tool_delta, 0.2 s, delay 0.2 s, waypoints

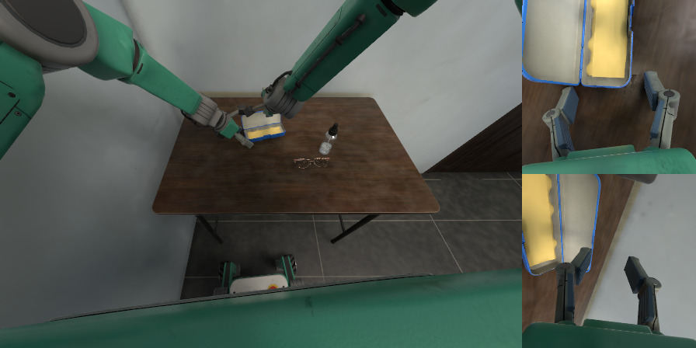R 17 375 549, -19 59 79, -14 -81 57, 46. L -64 495 502, 51 81 29, 49 0 -87, 84. Camera 508, 0 83 55, 100 0 0

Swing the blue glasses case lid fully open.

R476505462500502500500 L495499488500500499500
